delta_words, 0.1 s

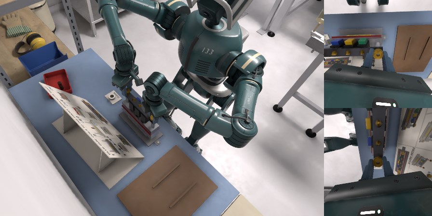R -100 804 617, -1 100 0, -55 0 -83, 25. L 16 805 490, 0 100 -1, 46 -1 -89, 25. Base. Camera 984, 5 83 55, 100 -6 0

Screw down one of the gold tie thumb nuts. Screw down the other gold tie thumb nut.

R right 0 tipnear 1 ccw 3 open 15 L right 1 away 1 ccw 4 open 10 B500500500
